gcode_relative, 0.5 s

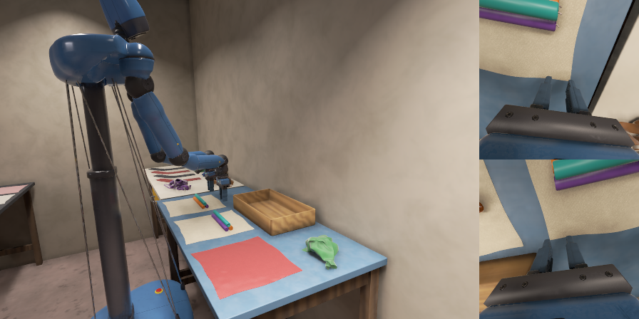R 492 35 50, 0 0 -100, -4 100 0, 29. L 478 267 49, 0 0 -100, -2 100 0, 30. Base. Camera 39 -1422 541, 36 92 -17, 93 -37 -4

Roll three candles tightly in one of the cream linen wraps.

T1 G91 G1 X3.3 Y1.0 Z-2.5
T2 G91 G1 X2.6 Y1.4 Z-1.7 A0.0 B0.2 C1.2 S30.2
